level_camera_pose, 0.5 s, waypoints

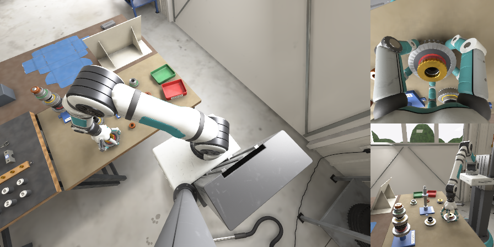R -471 827 237, 0 100 0, -85 0 52, 93, tips 0 -55 146, 52 -16 146, 32 44 146, -32 45 146, -53 -16 146. Base. Camera 1644, 0 92 38, 100 0 0
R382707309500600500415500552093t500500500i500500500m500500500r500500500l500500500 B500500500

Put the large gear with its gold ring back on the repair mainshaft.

R382657313500600500415500552078t500543484i445517471m466452470r533451470l557516470
